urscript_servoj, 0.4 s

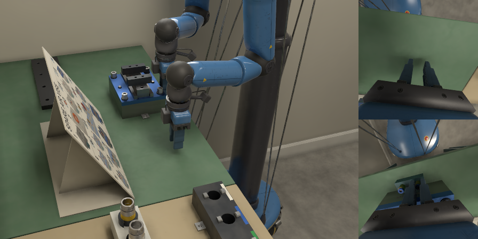R joints -54 -9 117 0 -108 54, 255 23 900, 0 0 -100, 0 100 0, 15. L joints 22 -20 125 0 -106 -21, 294 299 897, 0 0 -100, -1 100 0, 29. Torso joints 759. Base. Camera 611 1295 1711, -25 -78 -58, -96 28 4
servoj([-0.9361, -0.1517, 2.0420, 0.0002, -1.8866, 0.9404]) # right
rq_move(215) # right
servoj([0.3765, -0.3420, 2.1883, 0.0031, -1.8430, -0.3705]) # left
rq_move(177) # left
set_torso([0.759])
set_base([0.000, 0.000, 0.0000])

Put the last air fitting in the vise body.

servoj([-0.9329, -0.1526, 2.0325, -0.0001, -1.8763, 0.9369]) # right
rq_move(188) # right
set_base([0.000, 0.000, -0.0003])
